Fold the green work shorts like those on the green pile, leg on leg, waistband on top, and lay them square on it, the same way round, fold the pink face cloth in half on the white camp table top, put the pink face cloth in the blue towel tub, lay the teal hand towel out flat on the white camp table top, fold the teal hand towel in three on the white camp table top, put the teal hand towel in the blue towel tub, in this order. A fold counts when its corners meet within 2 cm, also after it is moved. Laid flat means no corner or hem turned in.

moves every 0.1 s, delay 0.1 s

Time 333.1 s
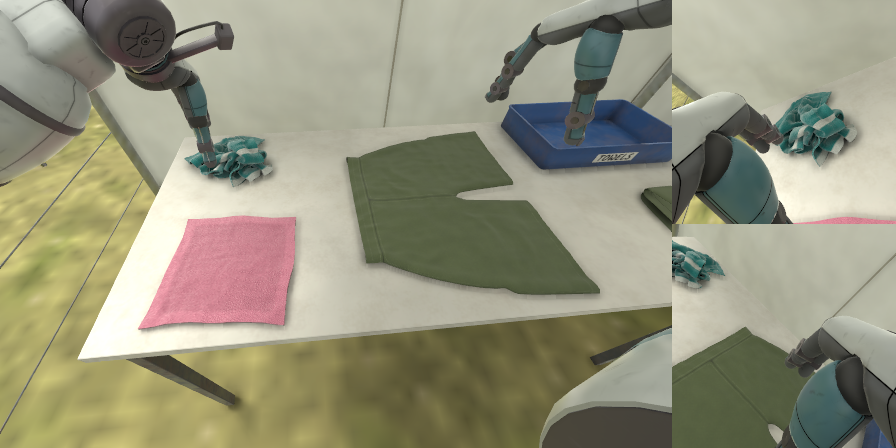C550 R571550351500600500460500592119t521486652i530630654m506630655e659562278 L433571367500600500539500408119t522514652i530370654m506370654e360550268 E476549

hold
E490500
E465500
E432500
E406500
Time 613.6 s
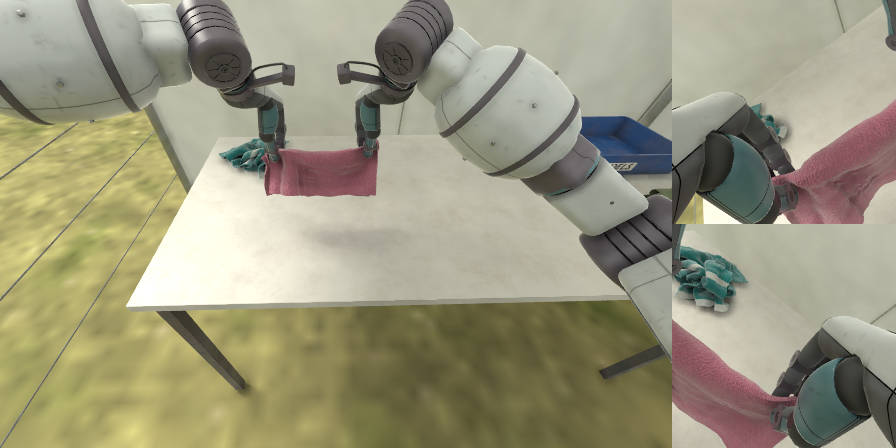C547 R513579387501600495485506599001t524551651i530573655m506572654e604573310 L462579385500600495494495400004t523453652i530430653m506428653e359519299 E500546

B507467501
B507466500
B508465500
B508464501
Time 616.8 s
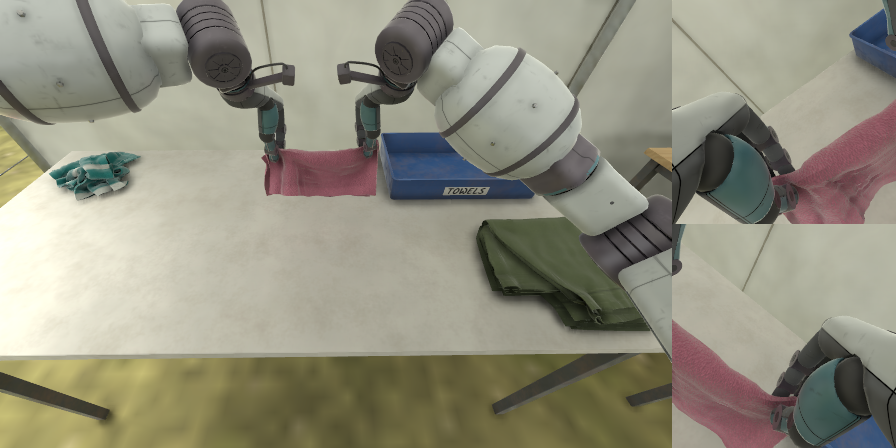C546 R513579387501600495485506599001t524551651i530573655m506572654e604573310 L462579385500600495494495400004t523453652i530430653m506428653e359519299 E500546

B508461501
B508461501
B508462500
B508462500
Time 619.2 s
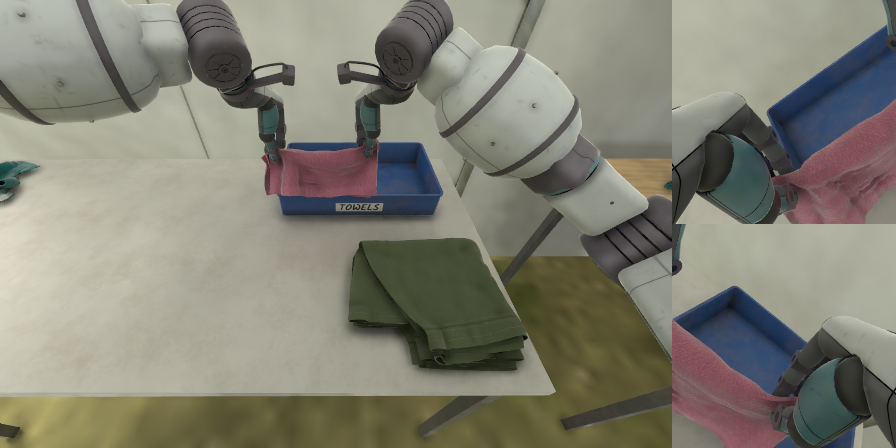C547 R513579387501600494485506599001t524551651i530573655m506572654e605573310 L462579385500600495494495400004t523453652i530430653m506428653e360519299 E500546

B504482500
B504484501
B503485500
B503486500
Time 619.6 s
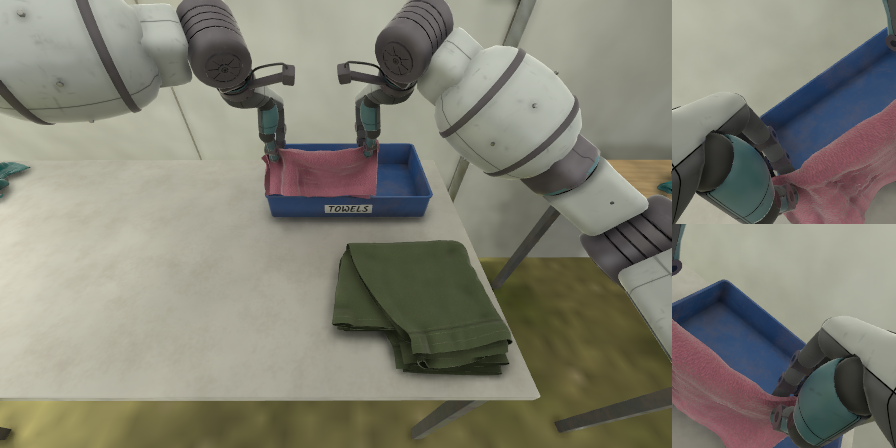C547 R513579387501600494485506599001t524551651i530573655m506572654e606573311 L462579385500600495494495400004t523453652i530430653m506428653e361519299 E500546

B503488500
B502489501
B502490500
B502492500
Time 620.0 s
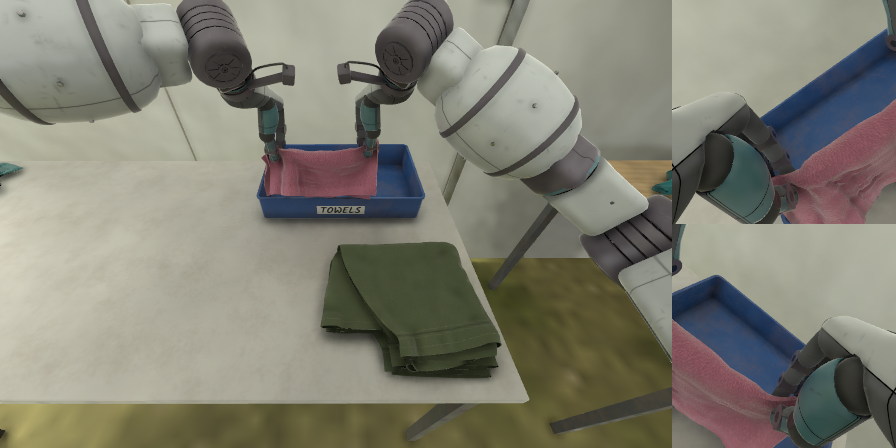C547 R513579387501600494485506599001t524551651i530573655m506572654e605573310 L462579385500600495494495400004t523453652i530430653m506428653e360519299 E500546

B502493500
B501494500
B501496500
B500497500
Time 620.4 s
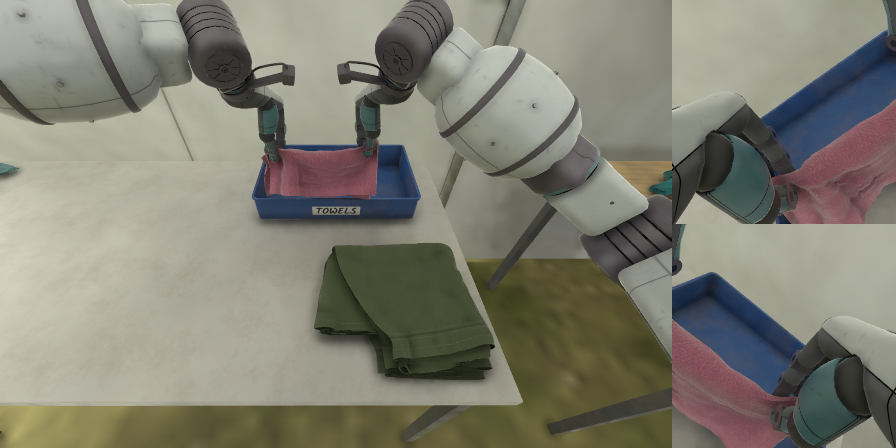C547 R513579387501600494485506599001t524551651i530573655m506572654e606573311 L462579385500600495494495400004t523453652i530430653m506428653e361519299 E500546

hold
hold
hold
hold
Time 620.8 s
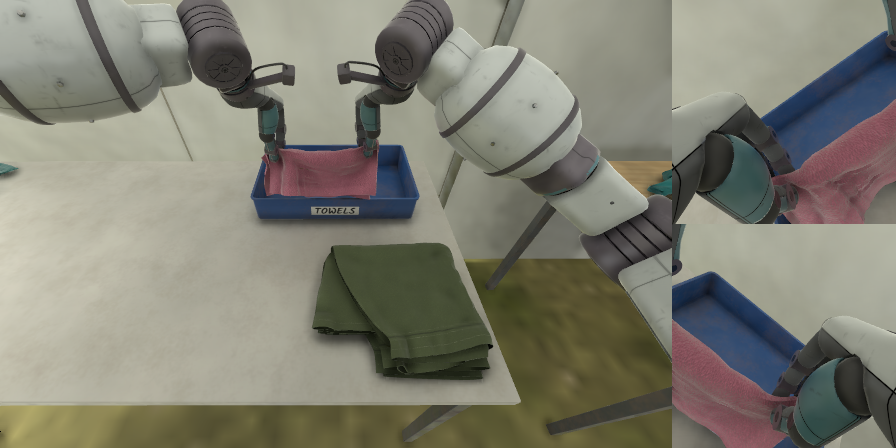C547 R513579387501600495485506599001t524551651i530573655m506572654e606573311 L462579385500600495494495400004t523453652i530430653m506428653e361519300 E500546

hold
hold
hold
hold
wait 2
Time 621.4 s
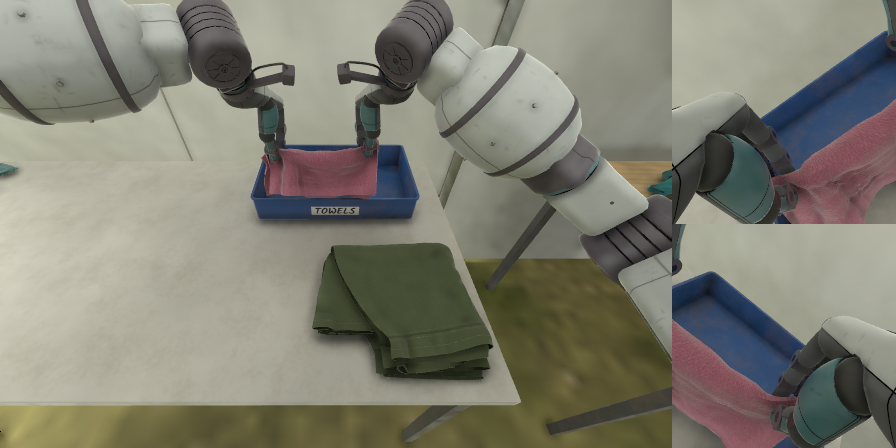C547 R513579387501600494485506599001t524551651i530573655m506572654e606573311 L462579385500600495494495400004t523453652i530430653m506428653e361519299 E500546

hold
R502500505 L502500505
R504500510 L504500511
R505501514500501500500 L505501515500501500500
R506502515 L505501516
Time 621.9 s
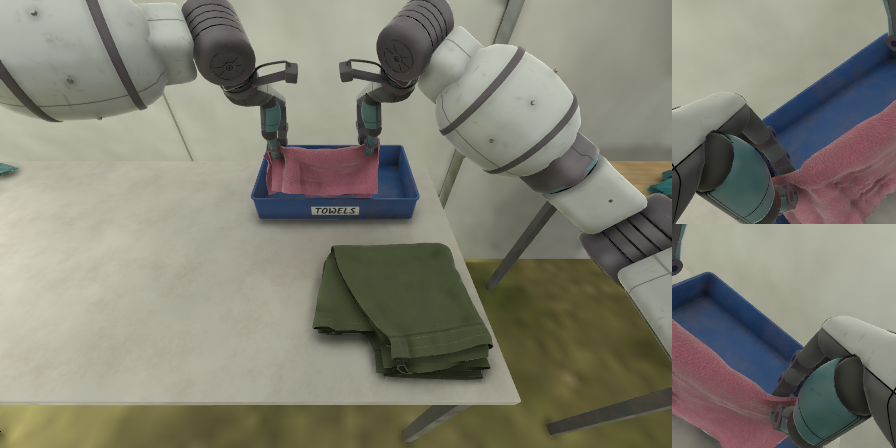C547 R514579390501600494485506599001t524551651i530573655m506572654e606573311 L463579388500600495493495400004t523453652i530430653m506428653e362519301 E500546

R506502516500501500500 L505501517
R506501516 L506501517500501500500
R506502516500501500500 L506502517e511500509
R507503516 L506503517e512497509
